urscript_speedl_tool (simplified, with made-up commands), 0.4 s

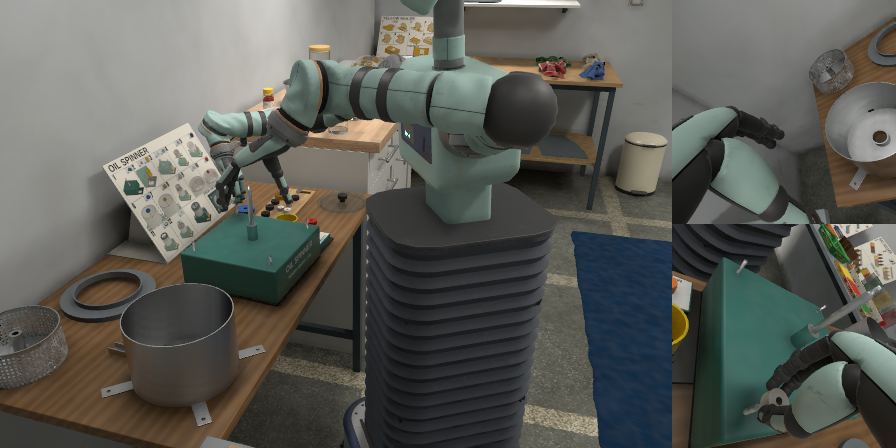R -274 608 1427, 0 100 0, 47 0 -88, 13, tips 13 25 104, 20 49 105, 5 52 105. L -129 356 827, 0 100 0, 99 0 14, 81, tips 13 10 103, 18 -89 104, 3 -90 105. Base. Camera 1501, 0 43 90, 100 1 0

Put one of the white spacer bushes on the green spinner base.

right: speedl(in_tool([0.001, 0.003, 0.024, -0.03, 0.00, 0.00]), a=5)
right: rq_move(254)
right: set_thumb([0.000, 0.000, 0.000])
right: set_index([0.000, 0.000, 0.000])
right: set_middle([0.000, 0.000, 0.000])
left: speedl(in_tool([0.000, 0.000, 0.000, 0.00, 0.00, 0.00]), a=5)
left: rq_move(0)
left: set_thumb([0.000, 0.000, 0.000])
left: set_index([0.000, 0.000, 0.000])
left: set_middle([0.000, 0.000, 0.000])
set_base([0.000, 0.000, 0.000])
